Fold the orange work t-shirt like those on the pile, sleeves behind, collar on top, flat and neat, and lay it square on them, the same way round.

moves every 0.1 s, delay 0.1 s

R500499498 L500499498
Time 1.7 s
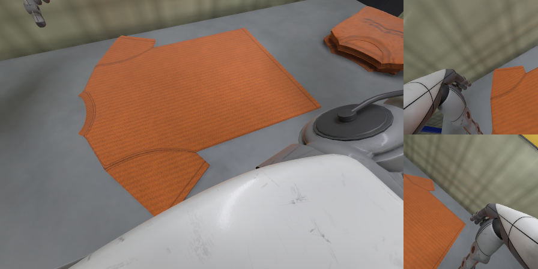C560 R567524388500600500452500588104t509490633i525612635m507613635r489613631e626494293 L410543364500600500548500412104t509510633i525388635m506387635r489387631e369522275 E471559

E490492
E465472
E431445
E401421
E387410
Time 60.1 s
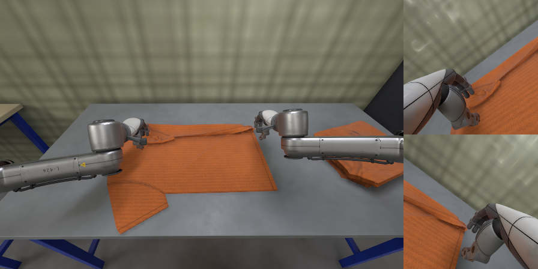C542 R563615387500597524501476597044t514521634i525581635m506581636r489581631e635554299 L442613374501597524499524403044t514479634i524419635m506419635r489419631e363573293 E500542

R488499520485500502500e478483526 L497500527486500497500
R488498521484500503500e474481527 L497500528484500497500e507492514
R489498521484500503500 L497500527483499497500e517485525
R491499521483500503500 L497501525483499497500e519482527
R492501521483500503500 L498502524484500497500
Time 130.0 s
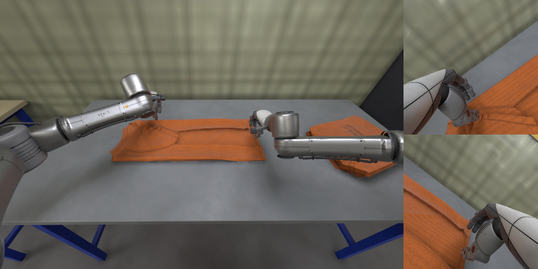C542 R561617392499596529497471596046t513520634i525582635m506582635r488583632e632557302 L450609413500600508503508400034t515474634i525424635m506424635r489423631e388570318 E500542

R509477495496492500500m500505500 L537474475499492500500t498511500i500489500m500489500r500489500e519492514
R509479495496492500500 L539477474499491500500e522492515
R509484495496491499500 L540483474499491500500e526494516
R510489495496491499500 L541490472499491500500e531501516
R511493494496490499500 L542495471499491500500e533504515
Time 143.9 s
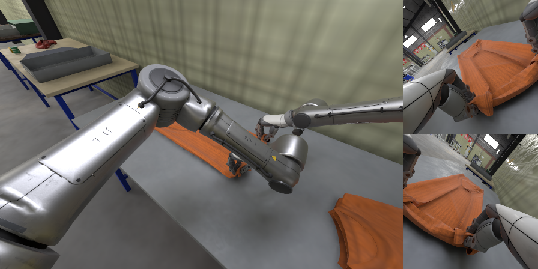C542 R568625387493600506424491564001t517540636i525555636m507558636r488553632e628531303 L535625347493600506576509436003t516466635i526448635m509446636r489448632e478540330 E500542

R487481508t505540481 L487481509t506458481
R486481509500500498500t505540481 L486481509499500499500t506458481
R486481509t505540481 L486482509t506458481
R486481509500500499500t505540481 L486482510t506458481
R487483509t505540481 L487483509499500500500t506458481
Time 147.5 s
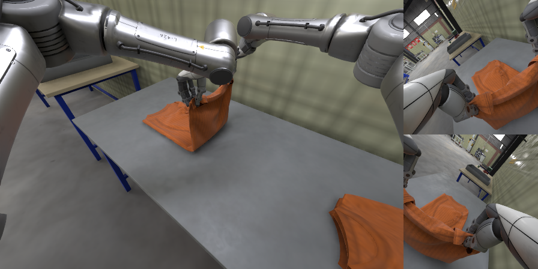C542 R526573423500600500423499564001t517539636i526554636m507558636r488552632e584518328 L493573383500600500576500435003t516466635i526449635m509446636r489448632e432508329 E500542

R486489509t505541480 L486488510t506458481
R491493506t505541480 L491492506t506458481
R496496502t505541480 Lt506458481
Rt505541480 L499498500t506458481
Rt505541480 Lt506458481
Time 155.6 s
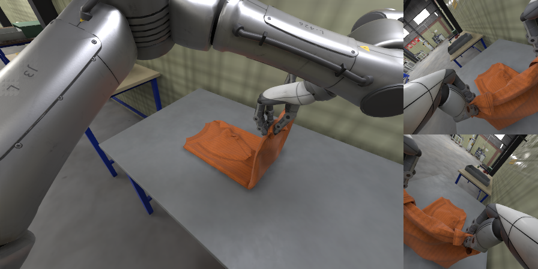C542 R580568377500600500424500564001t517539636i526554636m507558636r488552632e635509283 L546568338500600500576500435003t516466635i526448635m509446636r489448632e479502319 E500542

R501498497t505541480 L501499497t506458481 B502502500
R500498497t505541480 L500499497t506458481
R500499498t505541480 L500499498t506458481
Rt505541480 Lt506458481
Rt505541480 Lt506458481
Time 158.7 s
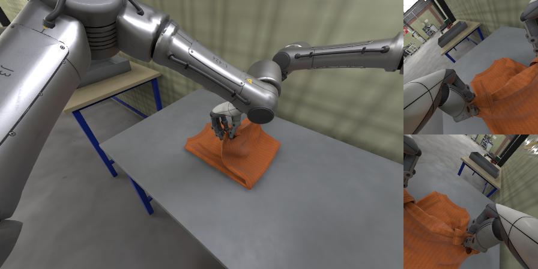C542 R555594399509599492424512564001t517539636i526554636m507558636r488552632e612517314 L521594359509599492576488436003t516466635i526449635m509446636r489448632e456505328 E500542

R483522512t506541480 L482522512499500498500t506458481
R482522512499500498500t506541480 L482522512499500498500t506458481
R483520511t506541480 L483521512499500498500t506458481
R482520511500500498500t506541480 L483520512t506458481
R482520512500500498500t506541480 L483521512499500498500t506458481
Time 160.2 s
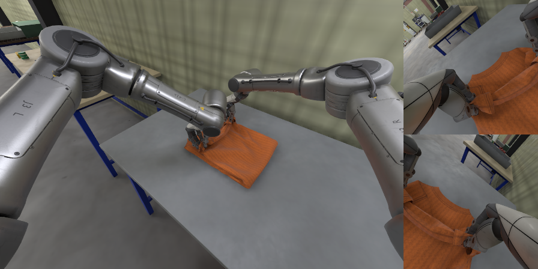C542 R535623416516598487425521563001t517539636i526554636m507558636r488552632e583539333 L501623376516598486575479437003t516466635i526449635m509447636r489448632e439526335 E500542

Rt506541480 Lt506458481
R499499498t506541480 Lt506458481
Rt506541480 L500499499t506458481
R499499499t506541480 L499500499t506458481
R498500500501500501500t506541480 L498501501501500501500t506458481
R496502502502500503500t506541480 L496502502502500502500t506458481
R495503503503500503500t506541480 L495503503503500503500t506458481
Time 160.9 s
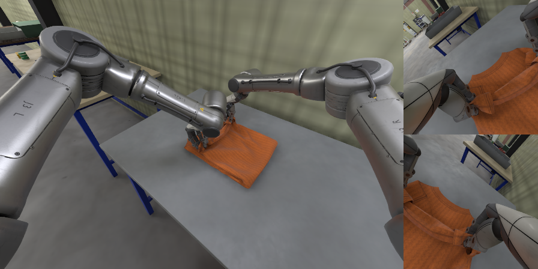C542 R534623416515598487425520563001t517539636i526554636m507558636r488552632e583539333 L501623376515598487575480437003t516466635i526449635m509447636r489448632e439527336 E500542

R494504503503500504500t506541480 L494504503503500504500t506458481
R493504503503500504500t506541480 L493504504503500504500t506458481
R493504503503500504500t506541480 L493505504503500504500t506458481e506502500
R493504503504500504500t506541480 L493505504503500504500t506458481
R494505503504500504500t506541480 L494504504504500503500t506458481
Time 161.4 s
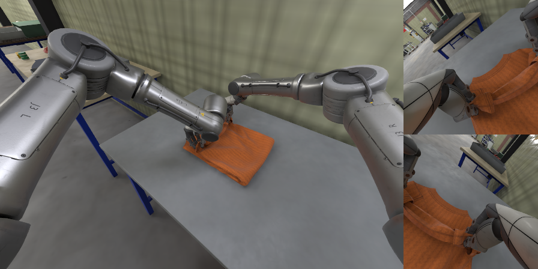C542 R531625419509599492424512564001t517539636i526554636m507558636r488552632e583543333 L498625379509599492576488436003t516466635i526449635m509447636r489448632e441527336 E500542

R495504503503500503500t505541480 L494503503504500503500t506458481
R495503502503500503500t505541480 L495503502503500503500t506458481
R495501501t505541480 L496502502t506458481
R497501500502500501500t505541480e494504501 L497501501501500502500t506458481
Rt505541480 L498500500501500501500t506458481
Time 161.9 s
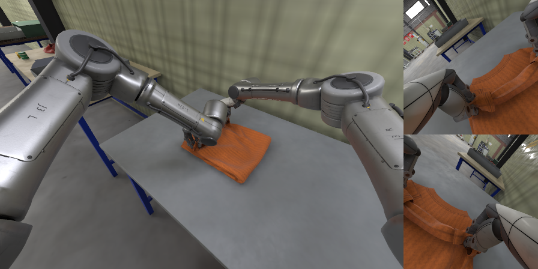C542 R528627421503600497424504565001t517539636i526554636m507558636r488552632e584546333 L495628381504600497576495435003t516466635i526448635m509446636r489448632e443528336 E500542

Rt505541480 Lt506458481
Rt505541480 Lt506458481
Rt505541480 Lt506458481
Rt505538482i495482491m499489494r500501500 L499499499t505461484i494517492m497511494r500499500
R499499499500500501500t502521491i498497498m500499497r500508500 L498499499501500501500t502477492i498503498m498501497r500492500
R498499499501500502500t499498498i500511500m500511499r500516500 L498499500t500498498i499487500m498487499r500484500
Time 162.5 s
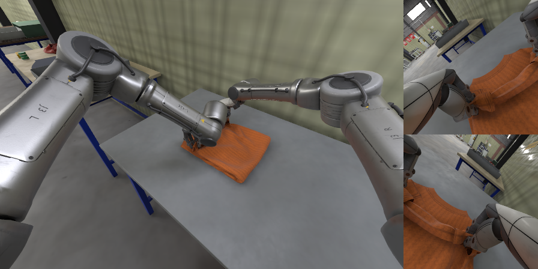C542 R528628421503600498424503564001t517540636i525556636m506558636r488553632e583546333 L495628382503600498576497435003t516466635i525448635m509446636r489447632e443529336 E500542

R498499499t498487499i500516500m500512499r500519500 L499499500501500501500t499507499i500484500m498483499r500482500
R498498499502500501500t497484500i500519500m500514500 L499499500501500501500i500480499m498485499r500487500
R498498499502500501500t498487500i500512499r500508499 L498499500501500502500t498510500i499483498m498489500r500492499
R498498499501500502500t499496500i500503499m500504500 L498499500502500502500t499503500i500492500m499495500
R499499499501500502500 Li500499500
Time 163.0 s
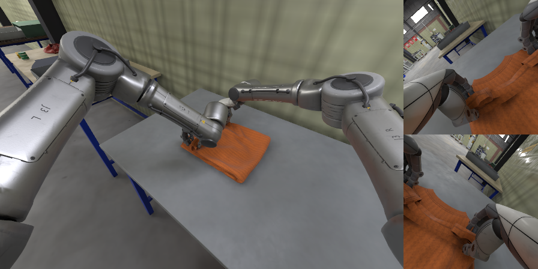C542 R527628422500600501424500564033t515526634i525576636m507575635r488573631e584546333 L494628382500600500576500435032t515473634i525425634m506426635r489427631e444529336 E500542

R499499499t500501500m500499500 L498500500501500501500t500499500i500503501m500501500
R498499499502500501500t500501500 L498499500501500502500t500499500
hold
R499499499 L499499499t500497500r500502500
L499499499501500500500t500499500r500500501
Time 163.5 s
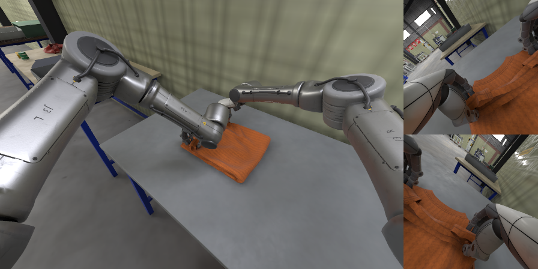C542 R527628422498600502424497564031t515527634i525574635m507574635r488574631e585547332 L493628383498600502576503435030t515473634i525426635m506426635r489426631e445529336 E500542

hold
Lt500501500r500499500
hold
hold
R499498498
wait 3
R498497500502500503500 L498499500502500502500
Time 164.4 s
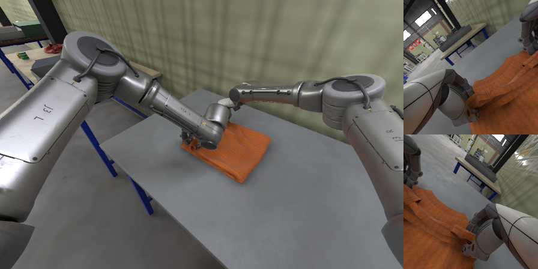C542 R527628422498600502424497564031t515527634i525574635m507574635r488574631e585547332 L493628383497600502576504435029t515472634i525427635m506427635r489426631e445529336 E500542

R496496501504500506500 L496498502504500505500
R495497502506500508500 L495497503506500508500
R493497503508500509500 L494497504508500509500
R492497504508500509500 L493498505508500509500
R492497504507500508500 L492498505507500508500
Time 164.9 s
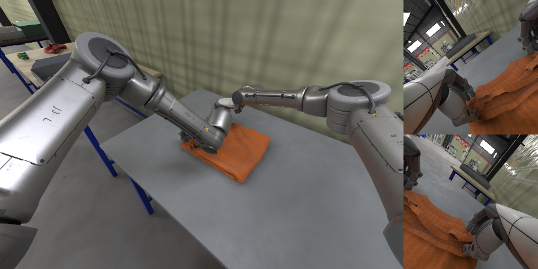C542 R524627425486598512425481563031t515527634i525574635m507574635r488574631e589550331 L491627385486598512575518436029t515472634i525427635m506427635r489426631e449529336 E500542

R491499504505500506500 L492499505505500506500
R491498505504501504500 L491499505504500505500
R491498505503501504500 L490499505503500504500
R490498505503500504500 L491498506503500503500e504503500
R490499504503499503500 L491499506503500503500e504503500
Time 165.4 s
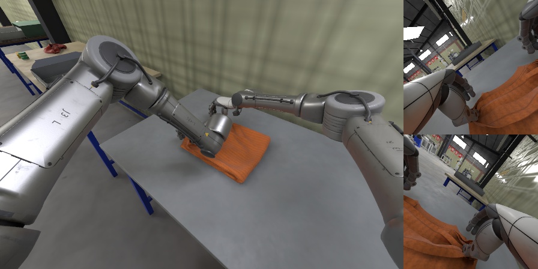C542 R519626429477595520428469562031t515527634i525574635m507574635r488574631e589555331 L486627389477595520572531438029t515472634i525427635m506427635r489426631e453530336 E500542

R491498504503500503500 L491498506503500503500
R491496505 L491498506502500502500
R491497504502500501500 L491497505501500501500e492508502
R491497504502500501500 L491497505501500501500e489512503
R492497504 L492498504501500501500e491512503
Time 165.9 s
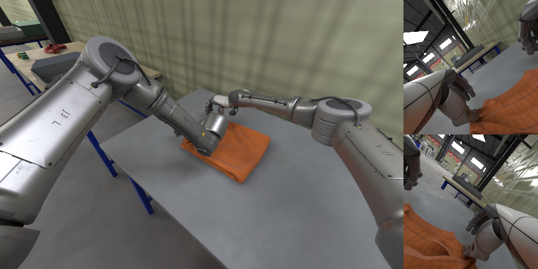C542 R515625432473593523428464560031t515527634i525574635m507574635r488574631e585560332 L482625393473594523571535439029t515472634i525427635m506427635r489426631e452531336 E500542

R493497502501500501500 L494498504501500501500
R495497501 L495498502501500501500
hold
hold
hold
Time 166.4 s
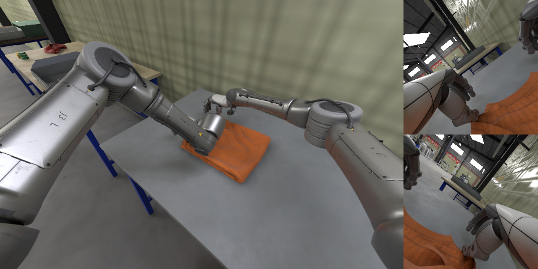C542 R513625434472593524429463560031t515527634i525574635m507574635r488574631e582562332 L480625394471593524571537440029t515472634i525427635m506427635r489426631e449533336 E500542

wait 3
R500488497499500499500t500497500i500503500m500503500r500503500 L500488499499500499500t499503500i500497500m500497500r500497500
R501476497498500498500t499494500i500507500m500507500r500507500 L501477498498500497500t499507500i500493500m500493500r500493500
R506466494497500495500t498491500i500510500m500510500r500510500e502469503 L504467494497500495500t498510500i500490500m500490500r500490500
R511464489495500494500t498489500i500511500m500511500r500511500e508462500 L509464489495500494500t498511500i500489500m500489500r500489500
R520468482495500494500t498489500i500511500m500511500r500511500 L518470483495500495500t498511500i500489500m500489500r500489500
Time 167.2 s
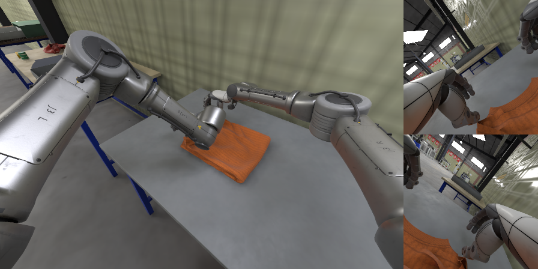C542 R514618433475594521428467561042t514522634i525580635m507580635r488581631e584554332 L481618393475594522572533439042t514478634i525420635m506420635r489419631e446527335 E500542

R527478476496500495500t498490500i500509500m500509500r500509500 L527479477496500496500t498509500i500491500m500491500r500491500e510486496
R532486474497500496500 L532485475497500496500i500494500e517490497
R533490472497500497500 L533489474497500497500e519493497
R532492472497500497500 L533492473497499497500
R532493472497500497500 L532494473497499497500
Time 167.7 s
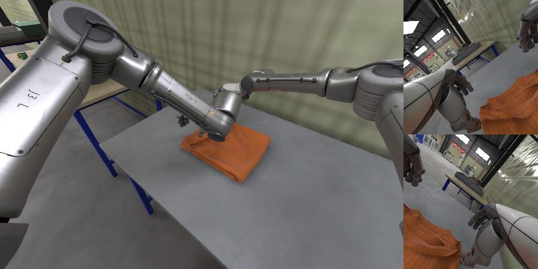C542 R528607422483597516426477563067t512509634i525592635m507593635r488593631e598536327 L494607382483597515574523437066t512490634i525408635m506408635r489407631e450518333 E500542

R532496472496500497500 L533496472497500497500
R533498472497500497500 L533498472497501497500
R533501472497499497500e526495481 L533501473498500497500
R533503472e525496481 L532504473498500498500
R532506472498500498500e524499481 L532506473498500498500
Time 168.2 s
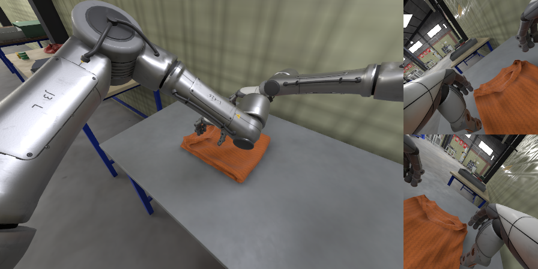C542 R546605408487599511425483564068t512509634i525593635m507593635r488593631e614529316 L512606368488599511575516436066t512490634i525408635m506408635r489407631e461518332 E500542

R532509473498500498500e524503480 L532508473498500498500
R531511473498500498500e522505481 L531511474
R531513474498500498500e521506481 L530513474499500498500
R528514476e518506483 L528514476
R524513479499500499500 L524514479499500498500
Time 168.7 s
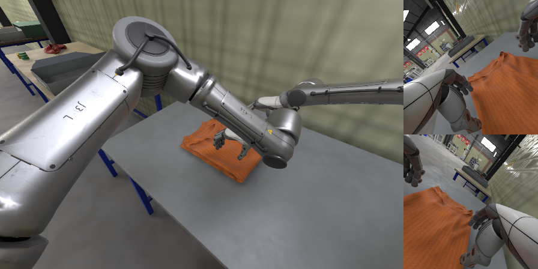C542 R563611394490599509425487564068t512509634i525593635m507593635r488593631e626528304 L529611354490599509576513436066t512490634i525408635m506408635r489407631e475523329 E500542

R518512483499500499500 L518512484
R512509488 L512508488499500499500
R505503494499500499500 L506503493
hold
R498499498
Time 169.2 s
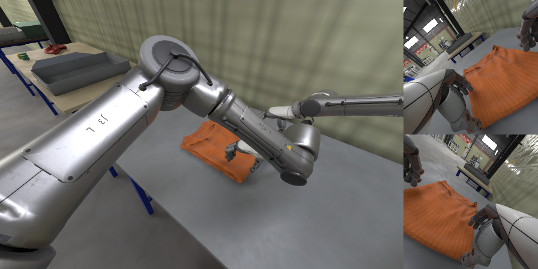C542 R572617387491599507424489565068t512509634i525593635m507593635r488593631e632530298 L538617347492599507576511436066t512490634i525408635m506408635r489407631e483529326 E500542

hold
hold
hold
R498502499 L499503499
R498506500 L499506499
R497510500 L499510499
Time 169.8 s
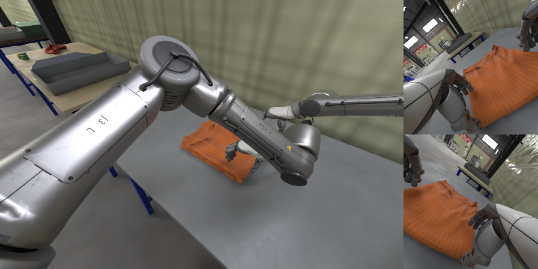C542 R572617387492599507424489565068t512509634i525593635m507593635r488593631e632530299 L538617347492599507576511436066t512490634i525408635m506408635r489407631e483529326 E500542

R497512500 L499512499
R497512500 L499513499
R498512500501500500500 L499513499
R498513499 L499513499
R498513499 L499513499e502516501
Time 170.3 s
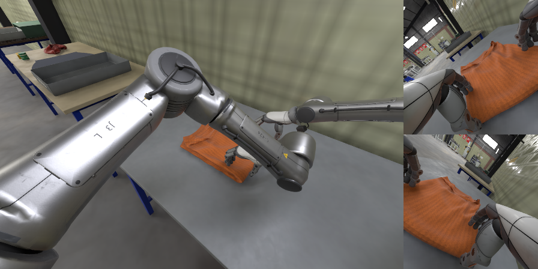C542 R571624388492599507424489565068t512509634i525593635m507593635r488593631e631533301 L538624347492599507576511436066t512490634i525408635m506408635r489407631e485534326 E500542

R498513499e496509506 L499513499501501500500e500519502
R499513498e497509505 L499513499e499520502
R499511498e497509505 L499511499e499520503
R499510498e498509504 L499510499e499519502
R498507499e498509504 L499508499e498517502
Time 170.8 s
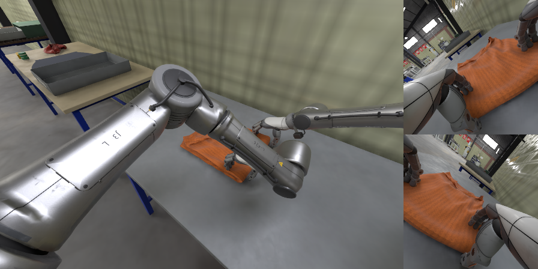C542 R571631388492599507424489564068t512509634i525593635m507593635r488593631e630536303 L538631347492599507576511435066t512490634i525408635m506408635r489407631e484542327 E500542

R498505499e498508503 L499506499e498516500
Re499506502 L499503499
R499500498
R499500498 Lm501499501
hold
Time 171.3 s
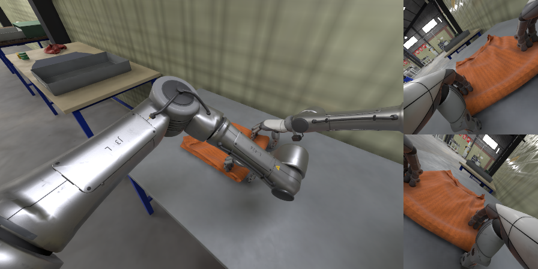C542 R571633388492599507424489564068t512509634i525593635m507593635r488593631e630538304 L538633347492599508576511435067t512490634i525407635m506408635r489407631e483547328 E500542

Rt500501499i500498500m500498500r500498500 Lt500498500i500502500m500501500r500502500
R498500499501500501500t501504500i500495500m500495500r500495500 L498501500501500501500t501496500i500505500m500505500r500505500e503506499
R497500500502500502500i500495500 L498501500502500502500e502510499
R497500500502500502500t501505500i500495500m500495500r500495500 L497501501502499503500i500505500m500505500r500505500e501514499
R497501500501500502500t501504500i500495500m500495500r500495500 L496501501t501496500i500505500m500505500r500505500
R496501501i500495500m500495500r500495500 L496502502501500501500t501496500i500505500m500505500r500505500e500507500
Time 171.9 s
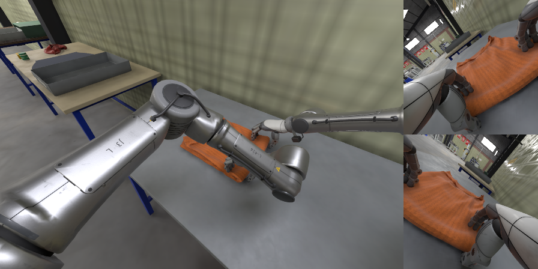C542 R571633389490599509425486564061t512511634i525588635m507588635r488588631e630539303 L538633347490599509576514436060t512488634i525412635m507412635r489411631e483549329 E500542

R496501501501500501500t501505500i500495500m500495500r500495500 L496502502i500505500m500505500r500505500e501506500
R496501501i500495500m500495500r500495500 L496502501501500502500t501495500i500505500m500505500r500505500e501505499
R496501500501500501500t501505500i500495500m500495500r500495500 L496501501502500502500i500505500m500505500r500505500
R496500500501500502500t501505500i500495500m500495500r500495500 L496501501502500502500t501495500i500505500m500505500r500505500
R496500500502500502500i500495500m500495500r500496500 L496502502t501495500i500505500m500505500r500505500
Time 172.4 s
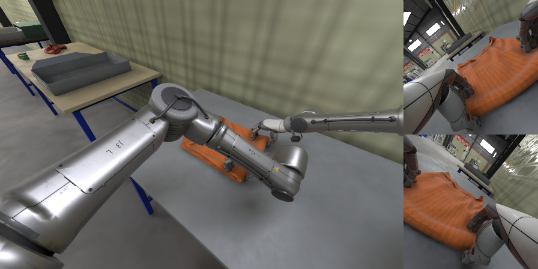C542 R570633390488599511425484564049t513515634i525581635m507581635r488580631e630541304 L537633348488599511575516436051t513486634i525419635m507419635r489419631e482551329 E500542

R497500501t501505500i500495500m500495500r500496500 L497502502501500502500t501495500i500505500m500505500r500505500
R497500501501500501500t501504500i500495500m500495500r500496500 L496501501t501495500i500505500m500505500r500505500
R496500501501500501500t501505500i500495500m500495500r500496500 L496501501502500502500t501494500i500505500m500505500r500505500
R496500500501500501500t501504500i500495500m500495500r500496500 L496501501t501495500i500506500m500505500r500505500
R496500500502500501500t501505500i500495500m500495500r500496500 L496501501501500502500t501495500i500506500m500506500r500505500
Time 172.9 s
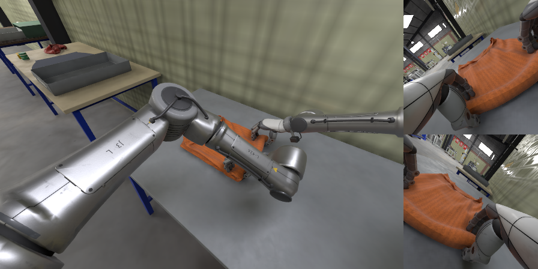C542 R568633391485598512425481564037t514521634i525574636m507574635r488574631e630542303 L536633349486598512575519436039t513481634i525426636m507426636r489426631e482551329 E500542

R496500501t501504500i500494500m500495500r500496500 L496501502501500502500t501495501i500506500m500506500r500506500
R496500501501500501500t501505501i500494500m500495500r500496500 Lt501495501i500506500m500506500r500506500
R496500501501500502500i500494500m500494500r500496500 L497501501501500501500t501495500i500506499m500506499r500506500
R497500500t501505500i500493500m500494500r500496500 L496501501502500502500t501492500i500507500m500506500r500506500
R497500500501500501500t501508500i500493500m500494500r500496500 L496501502t501492500i500506500m500506500r500506500
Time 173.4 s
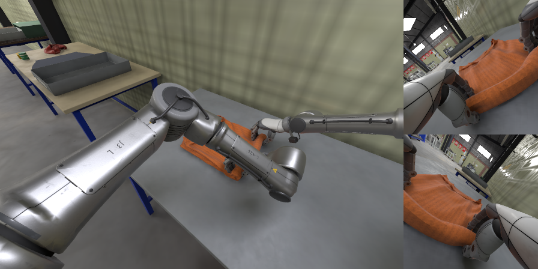C542 R567633392483598514426478563026t514525635i525567636m507568636r488568631e630544304 L535633350484598514574521437026t514476635i525435636m507434636r489434632e482551329 E500542

R496500500t501508499i500492499m500493499r500496500 L496501501t501493500i500506500m500506500r500506500
R496500500501500501500t501508499i499491499m500493499r500495500 L496501501501500501500t501492499i500507499m500507499r500506499e500507500
Rt501504499i499491499m500493499r500495500 Lt501496499i500507499m500507499r500507499e499509500
Ri499494499m500493499r500495500 Li500507499m500507499r500507499
Ri499498498m500493499r500495500 Li499507498m499507499
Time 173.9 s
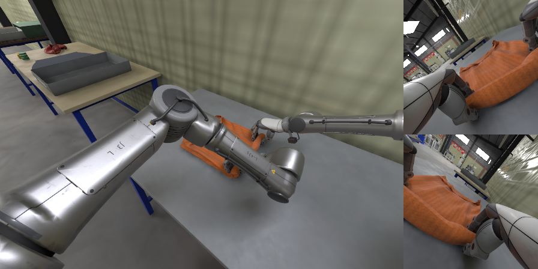C542 R566633392481597516426476563017t515528635i526560637m507561636r488561631e631545303 L533633351482597516574524437014t515471635i526442636m507441636r489442632e482552329 E500542

Rm499492499r500495500 Lt501494499i499503499m499503499r500505499
Rt501506499i499497499m499497499r500494500 Lt502481496i497509497m499506497
Rt502519495i498487496m499494496r500494500 Lt504468490i496515494m499509495
Rt504531490i496480493m499491494 Lt505460484i495521490m499512493
Rt505540484i495476489m499488493 Lt505461484i495521490m499512494r500506497
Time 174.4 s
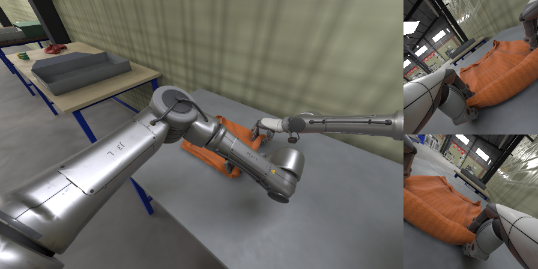C542 R566632393481597516426475563014t515528635i525557636m506558636r488555632e631545303 L533633351482597516574524437008t515469635i525446636m506444636r489446632e482552329 E500542

Rt504537485 Lt505462484
Rt504536485i497477489m500490495 Lt505462484i495521490m500512494
Rt504537485m500489495r501492496 Lt505462484
Rt504537485i495477489 Lt505462484i495522489m501513494
Rt505538485m499488495 Lt505461484
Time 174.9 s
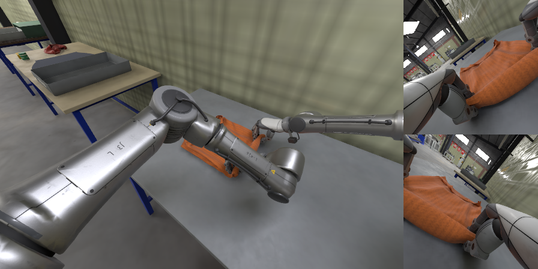C542 R566632393481597516426475563008t515532634i524555636m507556635r489554632e631545303 L533633351482597516574524437006t516468634i525447635m505445636r488447631e482552329 E500542

R498501499t505538485 L499501499t505461484
R497496500499500499500t505539484e495496506 L497496501499500499500t505460484m496513494
R495490502499500498500t505539484m498488494e493489507 L495490503t505460484e496488502
R491483504498500497500t505539484 L492483505498500498500t505460483e494475504
R489477505497500496500t505539484 L490478506497500497500t505460483e492465503
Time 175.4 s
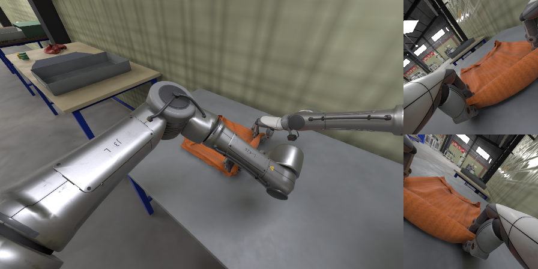C542 R565630393483597515426477563007t515531634i525554636m508555636r489553632e629542304 L532630352483597515574523437005t516467635i525447635m509446636r488447631e481550329 E500542

R488474506t505540484m498488494 L489475506497500497500t505460483e492464502
R489474506498500497500t505540484 L489475506498500497500t505460483e489470502
R489475506498499497500t505540484 L490475507498500498500t505460483
R488476507t505540483 L489476508498500498500t505460483
R488477508499500498500t505540483 L488477508498500498500t505460483
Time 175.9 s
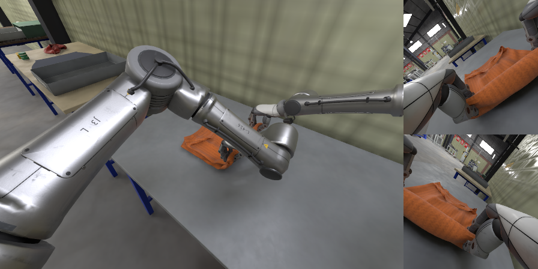C542 R560618397488599510425484564007t515531635i525554636m506555636r489553632e625533308 L527618356488599511575516436005t516467635i525447635m509446636r488447631e475533331 E500542

R488477507498500497500t505540483 L488477508498499498500t505460483
R488476507t505540483 L488477508498500498500t505460483
R488476507499500498500t505540483e487491510 L488477508498500498500t505460483
R488476508499500498500t505540483 L488477508t505460483e487478498
R487477508498500497500t505540483 L488478508499500498500t505460483e491472495
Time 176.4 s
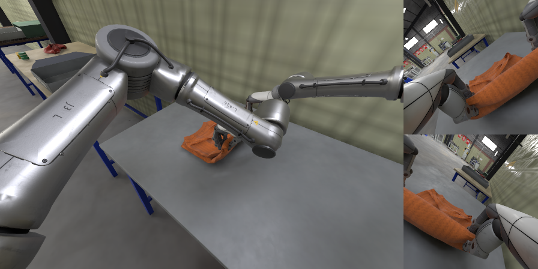C542 R555606402491599508424488564007t515531635i525554636m506555636r489553632e620528311 L522606361492599507576511436005t516467635i525447635m509446636r488447631e465526332 E500542

R488479507t505540483 L489479508499500498500t505460483e489478496
R489480507499500498500t505540483 L489481507498500498500t505460483e487487499
R492486505t505540483 L490485506t505460483
R493489504499500499500t505540483 L493489504499500499500t505460483
R496494501t505540483 L497494501t505460483
